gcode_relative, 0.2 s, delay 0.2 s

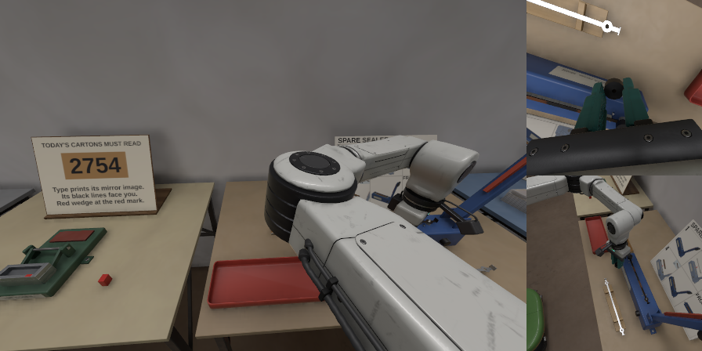R 771 -219 119, 1 0 -100, -42 91 -1, 25. Base. Camera 530 180 511, 83 -14 -54, -17 -99 0

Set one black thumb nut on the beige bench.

G91 G1 X-0.9 Y2.1 Z-35.6 A-0.3 B-0.2 C-14.3 S0.0
